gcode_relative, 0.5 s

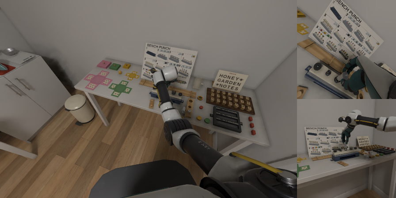R 650 -253 938, 3 -2 -100, 87 -49 3, 19, tips 15 29 124, 24 62 125, 6 63 126, -10 42 56, -22 42 51. Base. Camera 71 -16 1517, 63 -11 -77, -17 -99 0

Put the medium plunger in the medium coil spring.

G91 G1 X-0.5 Y0.7 Z-4.0 A-3.1 B0.7 C0.0 S3.9
